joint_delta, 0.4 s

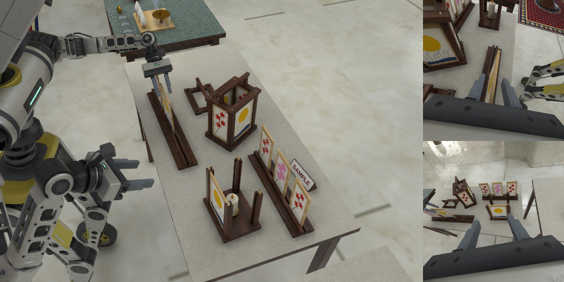R joints 34 51 1 131 -102 86 8, 431 -211 1171, 63 53 -57, 64 -77 0, 59. L joints -14 55 19 96 -79 79 -75, 379 380 923, 32 -66 -68, -91 -41 -3, 36. Torso joints 461. Base. Camera 624 -727 1860, -4 67 -74, 100 6 0

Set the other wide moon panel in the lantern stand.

L500500500500500500500482 B500500500
